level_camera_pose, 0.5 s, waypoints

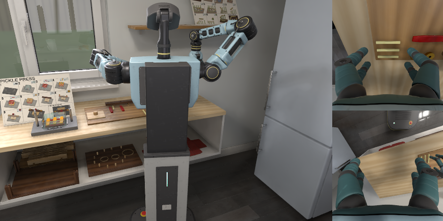R 181 340 1450, 0 100 0, -100 0 -9, 112, tips 19 -66 131, 19 66 131, -19 66 131, -19 -66 131. L -133 568 1524, 4 100 1, -36 1 93, 82, tips 19 49 131, 19 -49 131, -19 -49 131, -19 49 131. Base. Camera 656, 0 38 92, 100 -1 0
R545585612500600500400500491112t500500500i500500500m500500500r500500500 L467642631504600501464501593082t500500500i500500500m500500500r500500500 B500500500

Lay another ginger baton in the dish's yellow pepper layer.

L468658632505600502462500593082
